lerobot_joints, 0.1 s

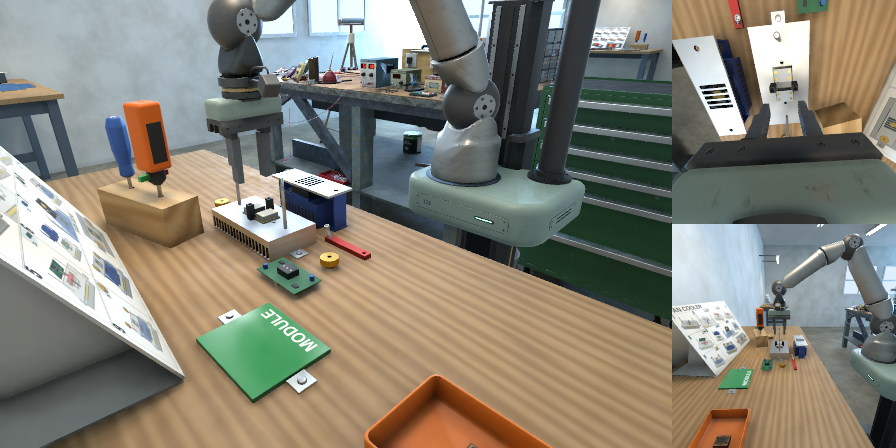R joints 29 24 21 102 -10 56 -93, 528 -108 110, 0 0 -100, 100 -1 0, 40. Torso joints 502. Base. Camera 875 474 321, -61 -67 -42, -73 68 -2
{"j1.pos": 29.2, "j2.pos": 24.0, "j3.pos": 21.2, "j4.pos": 102.0, "j5.pos": -10.3, "j6.pos": 55.8, "j7.pos": -93.0, "grip.pos": 36, "t1.pos": 501.7, "forward.pos": 0.0, "left.pos": 0.0, "turn_left.pos": 0.0}

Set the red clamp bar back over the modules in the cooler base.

{"j1.pos": 28.4, "j2.pos": 20.4, "j3.pos": 22.2, "j4.pos": 101.8, "j5.pos": -8.8, "j6.pos": 59.6, "j7.pos": -92.2, "grip.pos": 36, "t1.pos": 501.6, "forward.pos": 0.0, "left.pos": -0.2, "turn_left.pos": 0.0}
